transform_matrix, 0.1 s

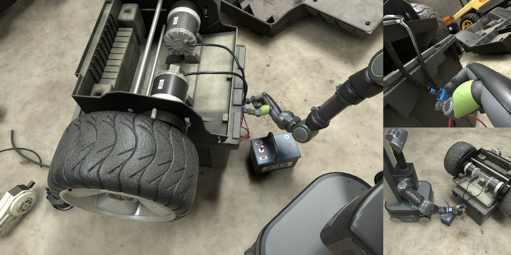R 541 -135 223, 67 70 -25, 73 -69 4, 10, tips 17 30 113, 20 61 112, 7 50 62, -13 48 55, -26 46 51. Camera 172 295 1119, 42 -23 -88, -63 -77 -10
matrix: 0.141 0.726 0.673 0.541 0.209 -0.687 0.696 -0.135 0.968 0.043 -0.248 0.223; gripper: 0.010; thumb: 0.017 0.030 0.113; index: 0.020 0.061 0.112; middle: 0.007 0.050 0.062; ring: -0.013 0.048 0.055; little: -0.026 0.046 0.051

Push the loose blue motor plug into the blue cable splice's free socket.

matrix: 0.140 0.726 0.674 0.543 0.209 -0.687 0.696 -0.135 0.968 0.043 -0.248 0.223; gripper: 0.000; thumb: 0.020 0.050 0.106; index: 0.022 0.044 0.106
